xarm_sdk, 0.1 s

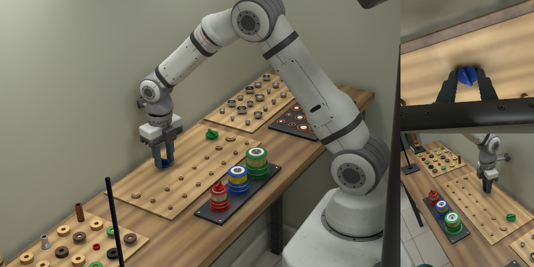R 600 22 28, 1 0 -100, -27 -96 0, 32. Camera -362 1234 994, 49 -71 -50, -84 -53 -7
arm.set_servo_cartesian([600.0, 22.1, 27.7, -179.9, -0.3, -15.8])
arm.set_gripper_position(246)

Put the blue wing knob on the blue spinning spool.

arm.set_servo_cartesian([599.4, 21.4, 30.4, -179.9, -0.3, -15.8])
arm.set_gripper_position(215)
